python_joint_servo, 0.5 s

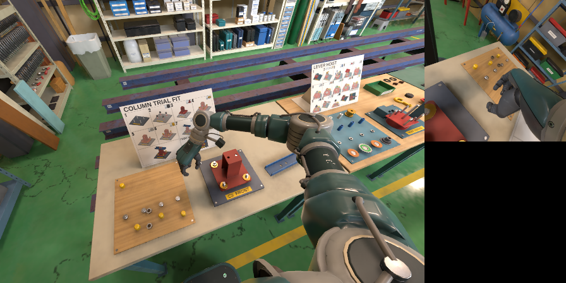R joints 69 40 -88 85 112 -67 -73, 482 -69 970, -7 -3 -100, -34 94 0, 20, tips 15 22 124, 15 71 125, 6 43 74, -10 40 66, -22 39 60. Torso joints 838. Base. Head -20 49. Camera 127 -30 1556, 61 -22 -76, -34 -94 0
arm.servo_j([1.206, 0.696, -1.540, 1.490, 1.956, -1.172, -1.278])
arm.gripper.move(0.020)
arm.move_thumb(0.015, 0.022, 0.124)
arm.move_index(0.015, 0.071, 0.125)
arm.move_middle(0.006, 0.043, 0.074)
arm.move_ring(-0.010, 0.040, 0.066)
arm.move_little(-0.022, 0.039, 0.060)
torso.move(0.838)
base.move(0.000, 0.000, 0.000)
head.move(-0.349, 0.859)

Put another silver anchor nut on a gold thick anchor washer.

arm.servo_j([1.158, 0.615, -1.546, 1.658, 1.800, -0.996, -1.380])
arm.gripper.move(0.019)
arm.move_ring(-0.010, 0.040, 0.065)
arm.move_little(-0.021, 0.039, 0.059)
base.move(0.000, 0.000, -0.001)
